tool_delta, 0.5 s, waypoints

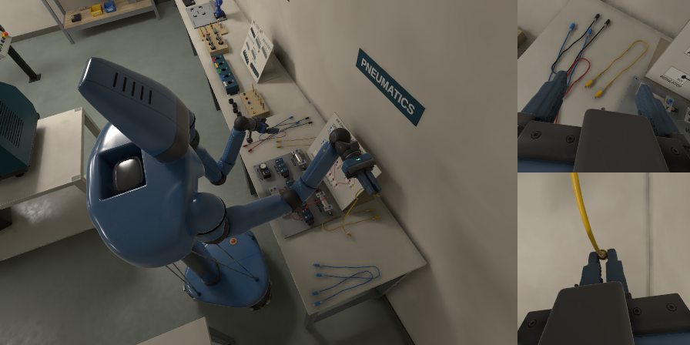R 290 803 466, 34 9 -94, 94 0 34, 11. L -49 1117 1082, 58 64 50, 65 0 -76, 94. Base. Camera 2134, -8 82 57, 100 10 0

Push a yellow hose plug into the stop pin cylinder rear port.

R520500494498501502489 L500500500 B500500500
